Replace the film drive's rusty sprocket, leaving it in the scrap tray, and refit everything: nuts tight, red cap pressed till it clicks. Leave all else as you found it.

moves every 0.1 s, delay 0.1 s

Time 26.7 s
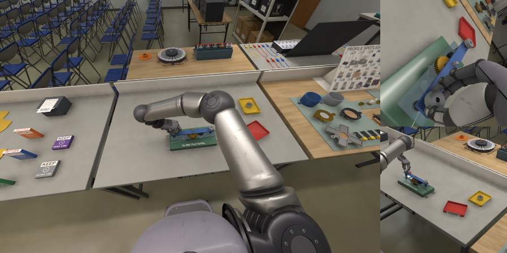C555 R477637340500600500596500527017t513524604i520554605m505553605r492536547e518561311 E492555

R500499499500428500500
R500499499500427499500
R500498499500427499500
R499498499500427500500
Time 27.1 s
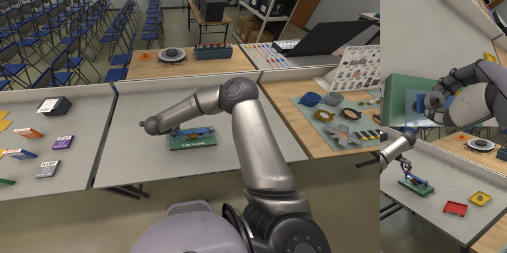C555 R477637340500600501546499589017t512523604i520554605m505553605r492536547e529552311 E492555

R499499499499428500500
R500498499500440500500t500513497i499494498m500494498e542494495
R500498499500462500500t499500500i500499500m500499500
Rt500498500i500501500m500501500
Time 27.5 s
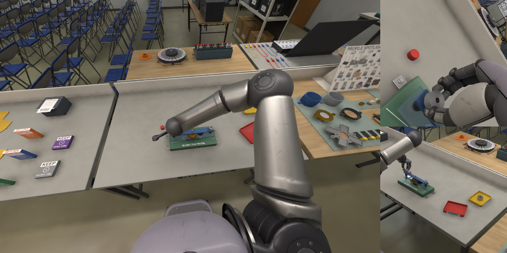C555 R476637340500600500468500595017t513523604i520554605m505553605r492536547e543547310 E492555

Rt500497500i500502500m500503500
Rt500497500i500503500m500504500
Rt500494500i500507500m500509500r500499502
R499500499t500495500r500498505
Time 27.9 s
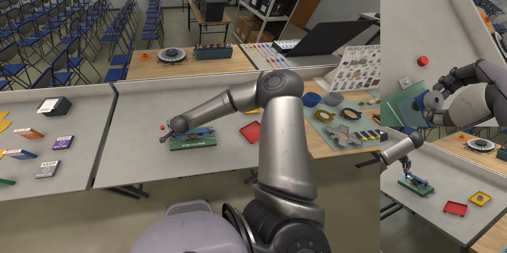C555 R477636340500600500454500589023t513520604i520557606m505556606r492536547e547547309 E492555

Rr500498507
R499500499500501500500t500499500m500501499
R499499499500517500500r500500504
R499499499500539500500
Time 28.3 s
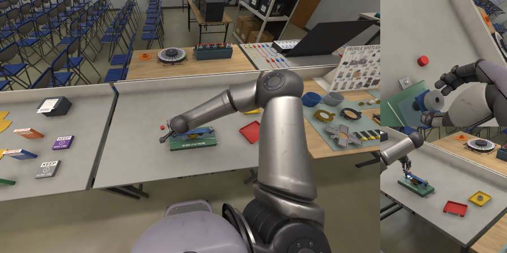C555 R477637340500600500454500589035t512516604i520563606m505563606r492534553e547547309 E492555

R499500500500558500500
R499500499501568500500r500500501
R499500499501571500500
R500499498501572499500e455522503
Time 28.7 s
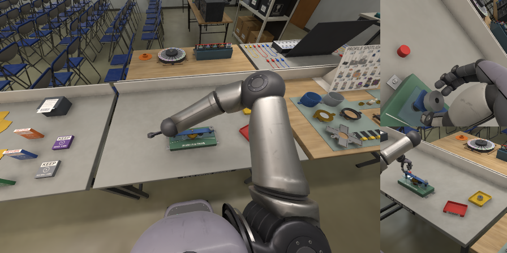C555 R476637340500600500506500600034t512516604i520563606m505562605r492534555e537549311 E492555

R500499498500572500500
R500499498500572500500
R500499498500572500500
R499499498500572499500
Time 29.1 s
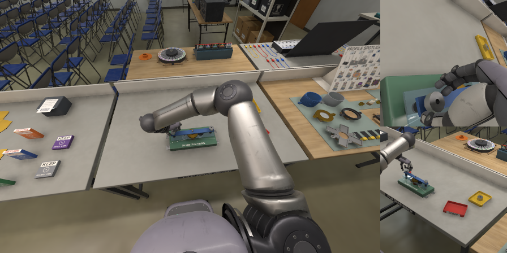C555 R477637340499600500577501564034t512516604i520563606m505562605r492534555e523556312 E492555

R499500498500572499500
R499500498500572500500
R500500499500572500500
R501499499500572500500
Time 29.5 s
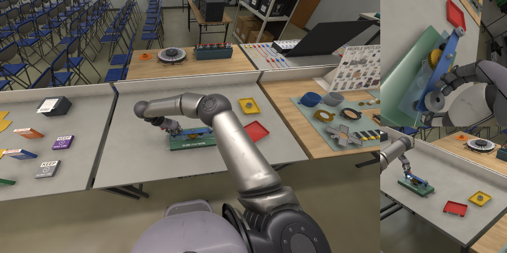C555 R477637340500600500599500488034t512516604i520563606m505562605r492534555e515566311 E492555

R501499499500573500500
R500499499500573500500
R501500500500573500500
R501500500500572500500
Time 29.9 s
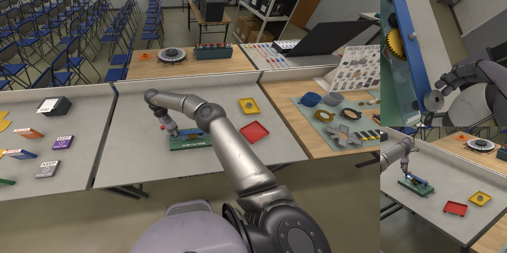C555 R476637340499600501558501419034t512516604i520563606m505562605r492534555e514574311 E492555

R501499500500572500500
R500498499499573500500
R500498499499573500500
R500498499499573500500t500502500i500497499m500499500
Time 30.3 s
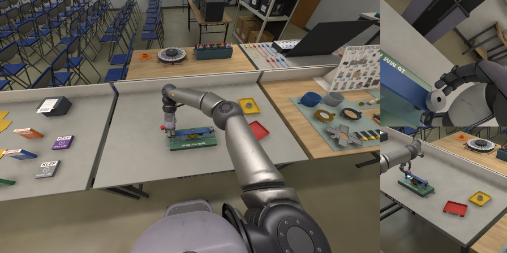C555 R477637340500600501481501402034t512516604i520563606m505562605r492534555e530574314 E492555

R500498498500573501500t500505500i500494499m500496500
R499498498500572501500
R499498497500557502500t500505500i500496500m501496500
R499498497499535502500t500504500i500501500m501496500
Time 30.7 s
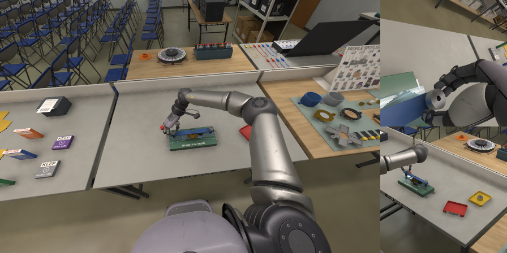C555 R477637340501600501415502448027t513519604i520558605m505560605r492534555e551569313 E492555

R499499498t500504500m500496500
Rt500504500m500496500
Rt500501500m499500500
Rt501507498i500497500m500498499r500500499
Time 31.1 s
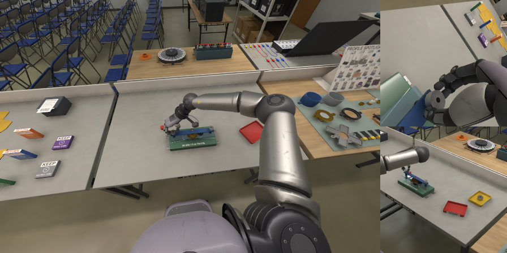C555 R477637340500600500403500476023t512522605i520559605m505556605r492534555e557565312 E492555

Rt501514496i499493499m500495498r500500497
Rt502517494i499492498m500493497
R498499499501493500500m500493497
R498499499501473499500t502516495i499494499m500491497r500500498
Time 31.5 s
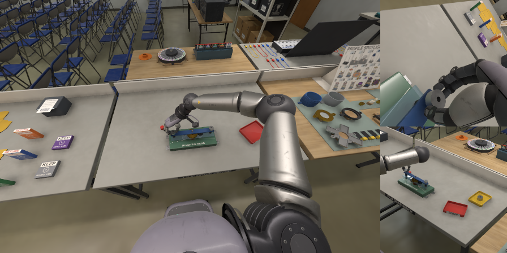C555 R477637340500600500403500476019t512524604i519556605m505556605r492534553e556566312 E492555

R498499499501451499500r500500498
R498499498500436500500t501515496r500500498
R499499498499429500500m499493497r500500498
R499499498499427500500
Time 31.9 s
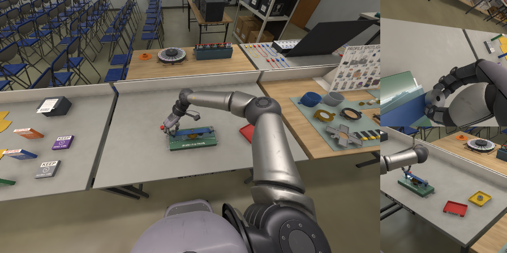C555 R477637340501600501422501438018t514525604i519556605m506555605r492534551e548571314 E492555

R499499498499427500500t499516495r500501498
R499499498499427500500
R500499498500427499500
R500499498500427499500t499515495r500501498
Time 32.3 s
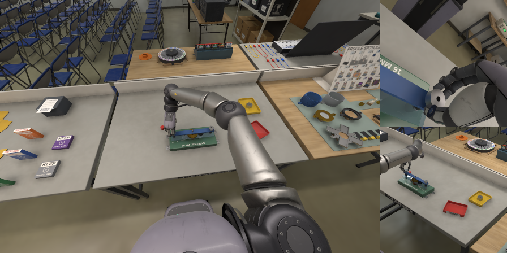C555 R477637340499600500492500400018t513525604i519556605m504554604r492535549e526575314 E492555

R500498498500427499500
R500498498500426499500
R501498498500426499500
R501499499501426499500
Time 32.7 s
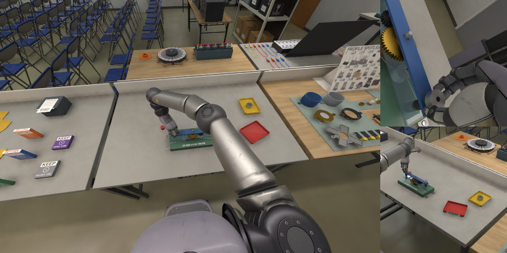C555 R477637340499600500567500426018t513524604i519556605m504554604r492536547e514574310 E492555

R501499499501427499500
R501499499501427500500
R501499500500427500500
R501499500500427500500
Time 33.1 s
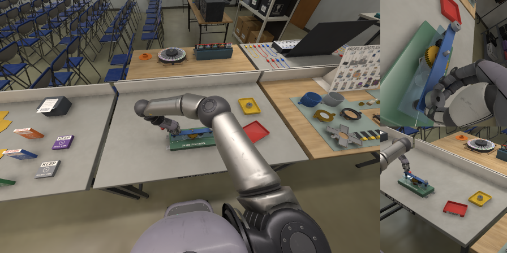C555 R476637340500600500600500500018t513525604i519556605m504554604r492536547e516566311 E492555

R501498500500427499500
R501498500500427499500
R501499500500427500500
R500499500500427500500
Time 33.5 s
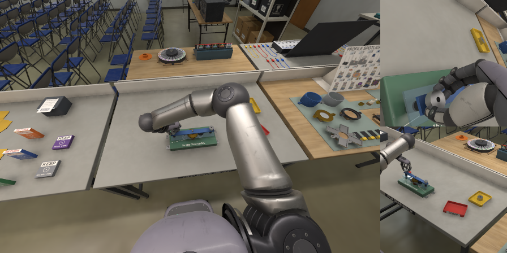C555 R477637340500600500568500573018t512524604i519555605m504554604r492536547e525556312 E492555

R500499500500427500500t500516495m501494498r500501500
R500499500500427500500
R500498500500434500500t499511497i500496499m500496499
R500498500500455500500t500502500i500499500m499499500r500499500
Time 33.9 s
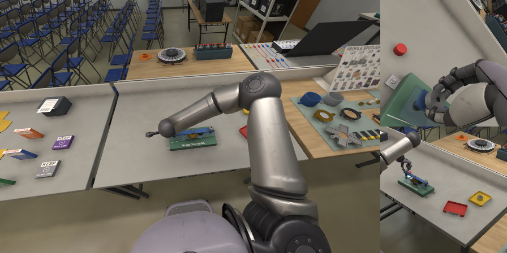C555 R476637340500600500492500600018t512524604i519555605m505554604r492536547e540549311 E492555

Rt500499500i500501500m499501500r500499500
Rt500497500i500502500m500502500
Rt500497500i500504500m500504500
Rt500494500i500505500m500506500r500500501
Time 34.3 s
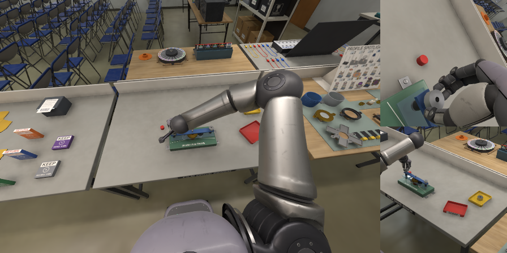C555 R477636340501600500455500589021t512522604i519557605m504555605r492536547e547547309 E492555

Rt501495500m500505500r500499504
Rm501504500r500499505
R499500499500501501500i500501500
R499500499500516501500r500499505
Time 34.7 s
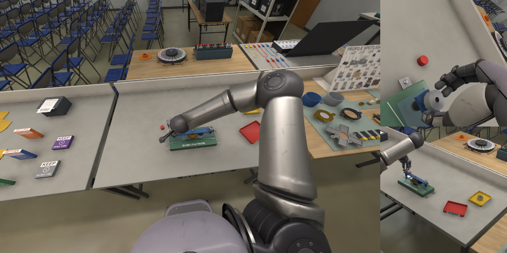C555 R477636340500600500455500589032t512517604i519562605m505561605r492535550e547547309 E492555

R499500499500539500500
R499500499500558500500
R498499499500568500500
R499499499501571500500r500500501e454518505
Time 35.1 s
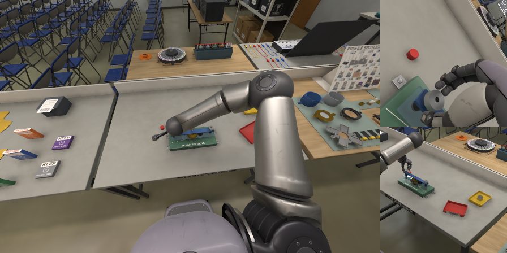C555 R476637340500600499486501599033t512516604i519562605m505562605r492534555e541548311 E492555

R500499498500571500500
R500499498500572499500
R500499498500572499500
R499499497500572499500
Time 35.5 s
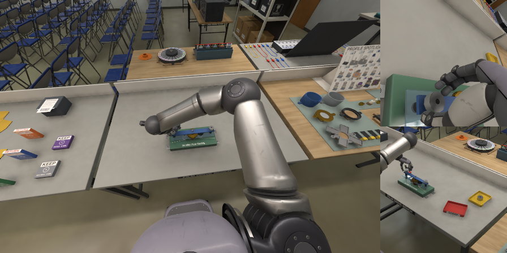C555 R477636340499600500562501578033t512516604i519562605m505562605r492534556e527554312 E492555

R499499497500572500500
R500499498500572500500
R500500499500572500500
R500500499499572500500
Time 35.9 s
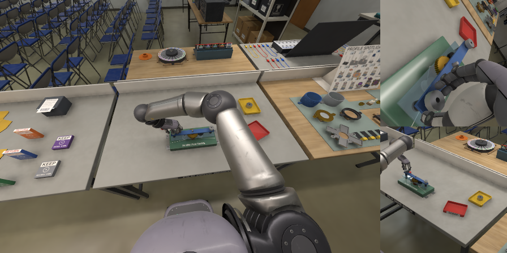C555 R477636340499600500600501508033t512516604i519562605m505562605r492534556e517564311 E492555

R500499499499572500500
R500499499499572500500
R501499500500572500500
R501499500500573500500
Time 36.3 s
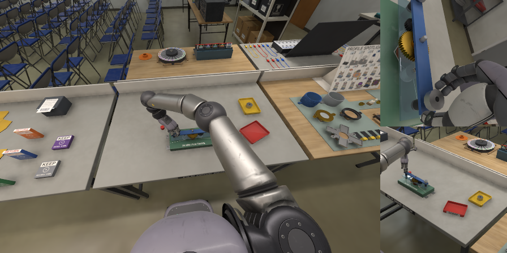C555 R476636340499600500574501433033t512516604i519562605m505562605r492534556e514573311 E492555

R501499500500573499500
R500499499499573500500
R500499499499573500500
R500498499499573500500
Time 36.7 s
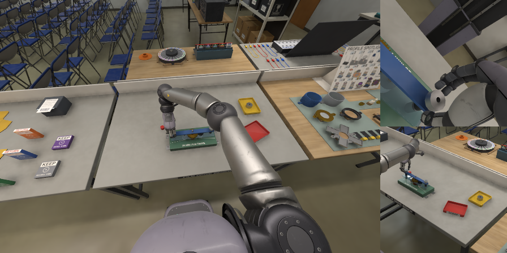C555 R477637340499600501501501400033t512516604i519562605m505562605r492534556e525575314 E492555

R500498499499573500500t500501500i501499500m500499500
R500498498499573501500t500505500i501495500m500496500
R499498498499572501500
R499498497499557502500i500495500m500496500
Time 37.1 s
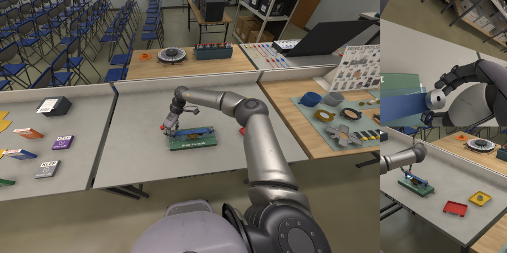C555 R477637340501600501427501431031t512518604i520561605m505561605r492534556e546571314 E492555

R499498497500535502500t500504500i500495500m500496500
Rt500504500i500495500m500496500
R499500499500505500500t500504500i500495500m500496500
Rt500501500i499499500m500501500
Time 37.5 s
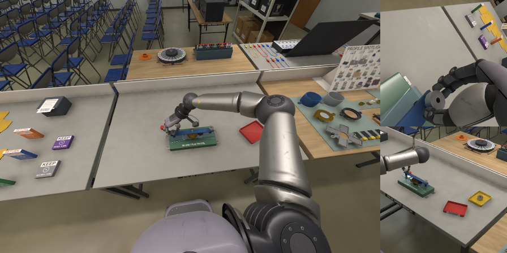C555 R476636340499600500403500475021t512522605i520555606m505556605r492534556e557566312 E492555

Rt501507498i499496499m500498499r500500499
Rt502514496i498493498m500495498r500500497
Rt502517495i499492497m500493497
Rt501511497i499494498m500496499
